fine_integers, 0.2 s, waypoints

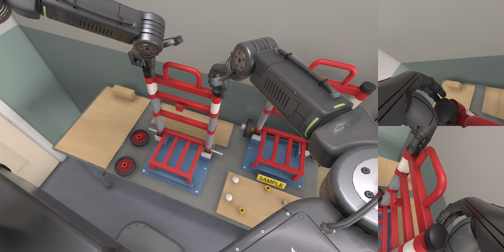R 581 -98 455, 0 -1 -100, 64 77 -1, 44, tips 13 11 104, 20 68 105, 5 68 105, -8 34 55, -18 33 50. L 556 134 455, 0 0 -100, -49 -87 0, 44, tips 13 -11 105, 20 -67 105, 5 -68 106, -8 -33 55, -18 -32 50. Base. Camera 162 -224 890, 50 27 -83, 47 -88 0
58070,-9840,45486,10667,29534,-232,4420,1288,1101,10425,2010,6791,10536,518,6770,10496,-828,3395,5505,-1785,3298,4991,55621,13389,45496,30349,-7986,56,4444,1288,-1073,10461,2047,-6745,10523,515,-6809,10555,-836,-3347,5541,-1767,-3234,4958,0,0,0

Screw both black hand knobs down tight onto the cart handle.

58124,-9795,45484,7781,30400,-27,4448,1292,1097,10426,1932,6808,10536,517,6776,10492,-830,3399,5527,-1723,3308,4937,55585,13294,45525,30988,-5043,37,4470,1322,-1059,10459,2046,-6762,10524,514,-6810,10552,-842,-3334,5546,-1821,-3236,4960,-4,-4,0
